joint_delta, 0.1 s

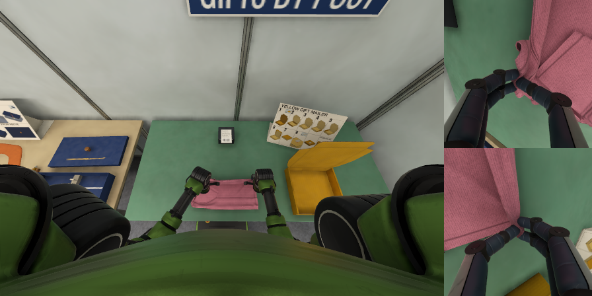R joints -3 -19 97 1 -90 3, 363 -210 44, 47 0 -88, 88 -1 47, 0, tips 0 -5 142, 12 8 145, -12 6 144. L joints -29 -19 105 5 -96 29, 351 97 94, 49 0 -87, -87 1 -49, 0, tips 0 5 141, 12 -7 144, -12 -8 144. Torso joints 806. Base. Head 0 62. Camera 95 0 993, 47 0 -88, 0 -100 0

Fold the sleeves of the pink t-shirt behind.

R497470510499554502500t500516491i500484492m500486494 L444450497489587551500t500486492i500512495m500514494
